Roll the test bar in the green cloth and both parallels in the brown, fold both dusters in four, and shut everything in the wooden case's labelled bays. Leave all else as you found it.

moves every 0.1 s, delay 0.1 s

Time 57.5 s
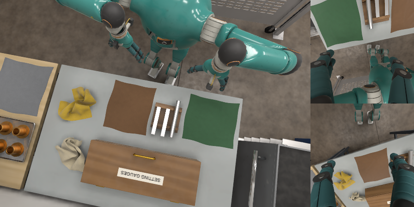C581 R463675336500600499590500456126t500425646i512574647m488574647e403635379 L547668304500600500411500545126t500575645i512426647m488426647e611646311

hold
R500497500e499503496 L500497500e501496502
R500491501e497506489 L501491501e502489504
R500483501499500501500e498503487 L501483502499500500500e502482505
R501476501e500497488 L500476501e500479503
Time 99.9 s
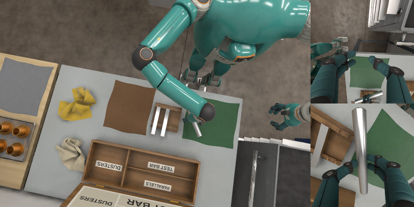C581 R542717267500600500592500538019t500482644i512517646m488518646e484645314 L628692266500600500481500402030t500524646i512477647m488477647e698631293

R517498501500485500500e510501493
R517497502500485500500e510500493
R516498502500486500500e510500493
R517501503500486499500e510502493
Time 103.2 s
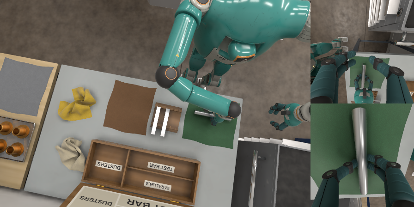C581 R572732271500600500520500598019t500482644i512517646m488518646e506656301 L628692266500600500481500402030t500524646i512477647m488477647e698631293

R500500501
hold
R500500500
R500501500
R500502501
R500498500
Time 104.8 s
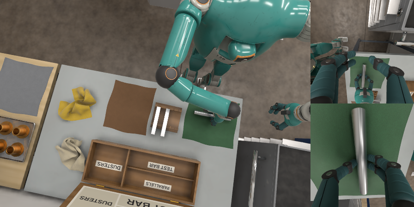C581 R572733271500600500520500598022t500479645i512519647m488519646e506656301 L628693266500600500481500402030t500524646i512477647m488477647e698631293

hold
Rt500498500
Rt500498500i500503500m500502500
Rt500497500i500503500
R500500500i500503500
Rt500497501
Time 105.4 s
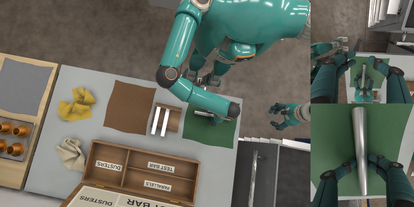C581 R572734271500600501520500598028t500477645i512522647m488522647e506656301 L628693266500600500481500402030t500524646i512477647m488477647e698631293

Ri500502500
R500499500i500501500 L500500500
R500494500t500498501i500499500 L497504502
R500488499i500499500 L494509504
R499481500t500501500 L490514506
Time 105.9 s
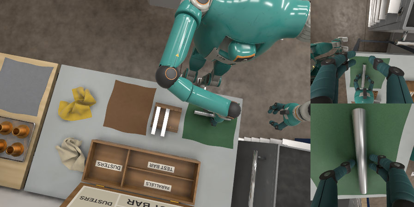C581 R572732271500600500520500598032t500474646i512524647m488523647e506656301 L627694267500600500481500402030t500524646i512477647m488477647e698631292

R498478501499500500500 L486518508
R498482501 L484519509
R497489502 L484518508
R495494505 L483517508
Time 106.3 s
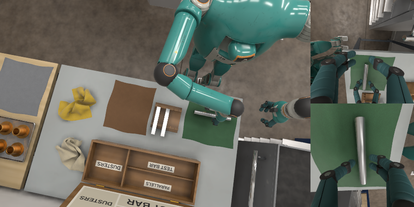C581 R572724272500600499520501598031t500475646i512524647m488523647e504652302 L622701270500600500481500402030t500524646i512477647m488477647e694634289

R494496507 L482517509
R492497511 L481517508
R491497513 L481516508501501501500
R490498515 L481516508
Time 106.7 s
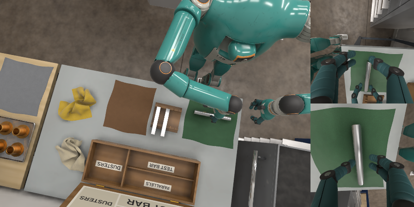C581 R568722275500600499520501598031t500475646i512524647m488523647e501650303 L614709273500600500481500402030t500524646i512477647m488477647e687637284

R490499515 L482516508500500500500e482506490
R491500514 L482517508e481506491
R491501513 L482517508e481508491
R492503512 L483517508
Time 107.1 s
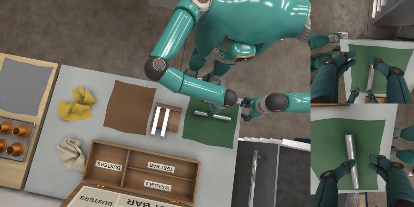C581 R565722281500600499520501598031t500475646i512524647m488523647e495649306 L606716277500600500481500402030t500524646i512477647m488477647e679641279

R492507513 L484519509
R492508512 L483517508
R492510512e492501505 L484518509
R494511510 L486516508
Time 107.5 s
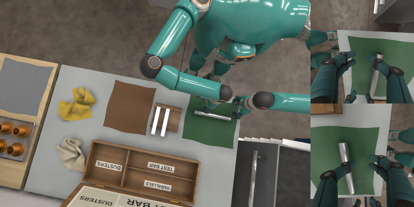C581 R561725287500600499520501598031t500475646i512524647m488523647e491650309 L599723280500600500481500402030t500524646i512477647m488477647e671645276

R495510509 L488514506
R496509506 L492510504
R497506504 L495507503
hold
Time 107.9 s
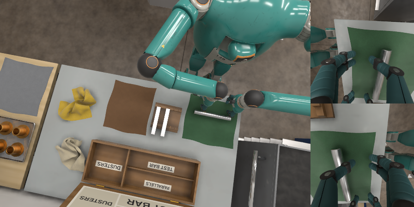C581 R559729290500600500520500598031t500475646i512524647m488523647e489651310 L594729283500600500481500402030t500524646i512477647m488477647e665650274

R500501501 L499501501
hold
R500500500 L500500500
hold
R500501499 L500501500
R500502499 L500502500
R500504499501500499500 L500504500501500500500
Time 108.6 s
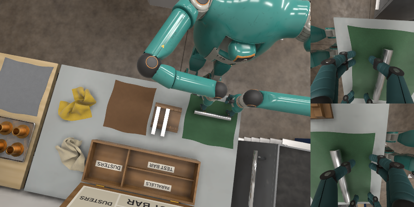C581 R559729290500600500520500598031t500475646i512524647m488523647e489652310 L594729283500600500481500402030t500524646i512477647m488477647e664650274

R499505499 L500505500
R499505499501500500500 L500506500501500500500
R500505499501500500500 L500505499
R500504499501500500500 L500504499501500500500
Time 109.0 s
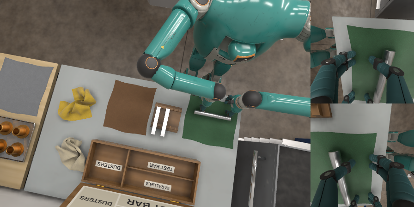C581 R558732290501600501520499598031t500475646i512524647m488523647e489653310 L594732283500600501481501402030t500524646i512477647m488477647e664652274

R500504499501500500500 L500504500
hold
R500502500 L500503501
hold
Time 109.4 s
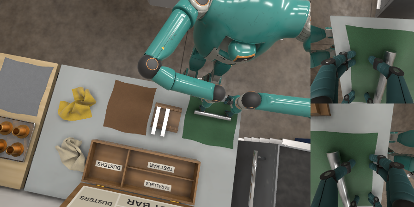C581 R559733290501600502520498598031t500475646i512524647m488523647e489654310 L594733283500600502481502402030t500524646i512477647m488477647e664653274

L500503501501501500500t500501500
hold
hold
Li500500499
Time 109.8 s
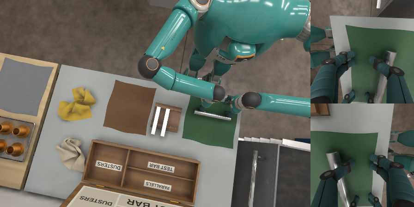C581 R559733290501600502520498598031t500475646i512524647m488523647e489655310 L594733283500600502480502402030t500524645i512477647m488477647e664653274

R500501499 L501504501
R499502499501500500500 L501504501501499499500
hold
R500502500 Li500500501
R500503501t500499500 L501503501t500501501
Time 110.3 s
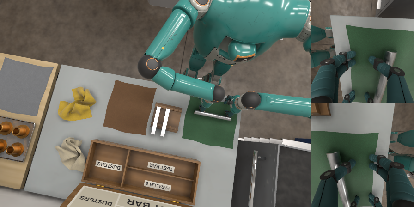C581 R558733289501600503519497598030t500476645i512524647m488523647e489655310 L594733283500600502481502402030t500524645i512477646m488477647e664653274

Lm500499500
hold
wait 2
R500502500500500500500 L501503501500501500500
R500503500498500501500t500499501 L501503500498501500500
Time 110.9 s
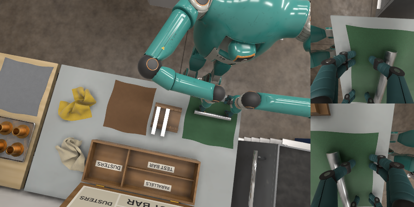C581 R559734289501600502520498598031t500476645i512524647m488523647e489655310 L594733283500600502481502402030t500524645i512477647m488477647e664653274

R499503500497500501500 L501503500498500500500
L501503500499500500500
R499502499 Li500499500
hold
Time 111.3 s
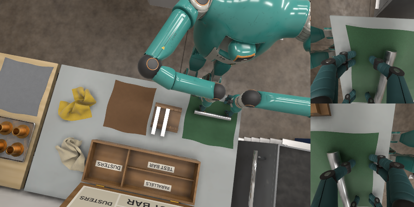C581 R559734290500600499520501598030t500476646i512523646m488523646e489655310 L594733283500600499480499402030t500525646i512478646m488477647e664653274

R500503499
Rm500501501
hold
Rt500498501
hold
R499503499t500505500i500496500m500495500 L501502499t500494500i500504500m500505500
R499503497 L500503497
R499503496t500506500i500496500m500495500 L500503496i500504500m500505500
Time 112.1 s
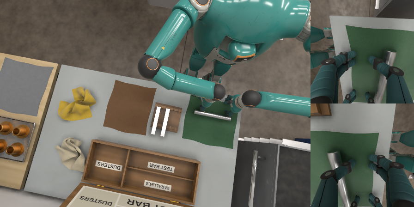C581 R559734289500600499519501598027t500478646i512522646m488521647e489655310 L594733283500600499480499402026t500522646i512479646m488479647e664653274

R499503497t500505500i500496500m500495500 L500503497t500494499i500504500m500505500
R499503497t500505500i500496500m500496500 L500503497t500495500i500504500m500504500
R499503497t500505500i500496500m500496500 L500503497t500495500i500504500m500504500
R499503497t500505500i500496500m500496500 L500503497t500495500i500504500m500504500
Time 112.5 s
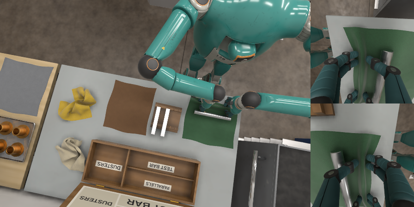C581 R558734288500600499520501598015t500484645i512517646m488515646e489655310 L593733281500600499480499402015t500516645i512484646m488485646e664653274

R499503497t500505500i500496500m500496500 L500503497t500495500i500504500m500504500
R499503497t500505500i500496500m500496500 L500503497t500495500i500504500m500504500
R499503498t500504500i500496500m500496500 L500503498t500496500i500504500m500504500
R499503499t500504500m500496500 L500503499t500496500m500504500
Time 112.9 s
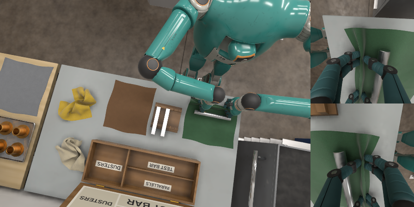C581 R558734286500600499520501598006t500489645i512513646m488511646e489655310 L593733280500600499480499402006t500511645i512488646m488489646e664653274

Rt500504500i500497500m500496500 L501503500t500496500i500504500m500504500
Rt500504500i500497500m500496500 Lt500496501m500504501
Rt500504500i500497500m500496500 Lt500496500i500504500m500504500
Rt500499500i500496500m500496500 L501504501t500501500i500504500m500505500
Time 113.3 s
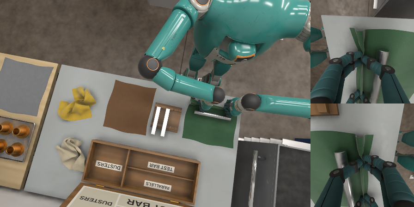C581 R558734286500600499520501598000t500493645i512509646m488508646e489655310 L593733279500600499480499402000t500507646i512492646m488493647e664653274

Rt500499500i500496501m500495500 L501504501i500504500m500506499
Ri500496501m500495500 Li500505500m500506500
Ri500496500m500497500 Li500505500
Rm500499500 Li500505500m500501500
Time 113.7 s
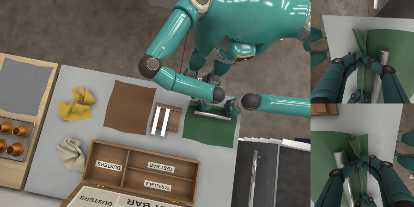C581 R558733286500600499519501598000t500491646i512505647m488505647e489655310 L593733280500600499480499402000t500509646i512495647m488497647e664653274

Rt500511495i500493496m500492496 Lt500489495i500507496m500508496
Rt500520489i500486492m500485492 Lt500479489i500514492m500515492
Rt500527484i500480489m500479489 Lt500472484i500519489m500521488
hold
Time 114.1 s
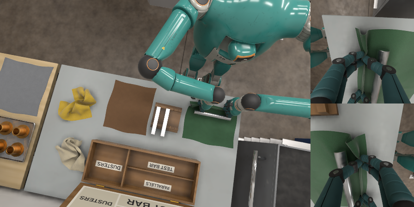C581 R558734286500600499519501598000t500492645i512504646m488504646e489655310 L593733280500600499480499402000t500509645i512497646m488498647e664653274

Rm500480489
hold
R499503500
hold
hold
hold
hold
hold
hold
hold
hold
hold
hold
hold
hold
Rt500525485
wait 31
R499501499 L501501500
R499499499 L501499499
